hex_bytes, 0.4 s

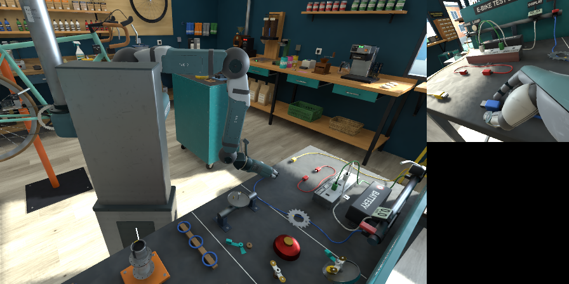R 277 585 776, 61 58 55, 67 0 -74, 16, tips 16 25 124, 15 68 126, 6 43 74. Base. Camera 597, 1 49 87, 100 -2 0

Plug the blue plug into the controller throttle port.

8008008007F47FE803ED17F884680D80378D803800800800800800800
